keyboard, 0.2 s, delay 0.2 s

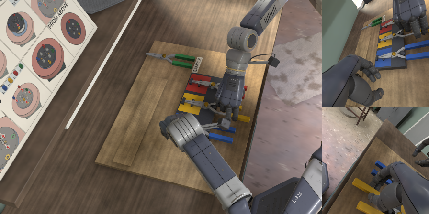R 172 1047 827, 1 100 0, -33 0 -94, 9, tips 15 34 124, 23 58 125, 7 59 125, -10 42 56, -22 42 51. L 10 993 689, 1 100 0, 20 0 -98, 21, tips 15 -29 124, 24 -64 125, 6 -65 126, -10 -41 66, -21 -39 60. Base. Camera 1094, -4 77 64, 100 5 0

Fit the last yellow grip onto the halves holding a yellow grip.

R> a9 f1 w2 x9
